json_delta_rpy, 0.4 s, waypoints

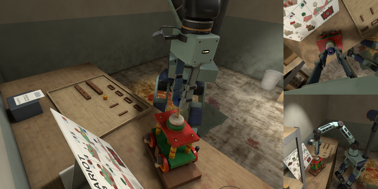R 555 -90 276, 0 -1 -100, -88 -47 0, 33. Base. Camera 935 -157 535, -82 -9 -56, -14 99 4

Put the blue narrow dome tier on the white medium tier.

{"arm": {"position": {"x": 1.1, "y": 2.7, "z": -6.8}, "rotation": {"roll": 0.2, "pitch": -0.4, "yaw": 0.1}, "grip": 0.16}}
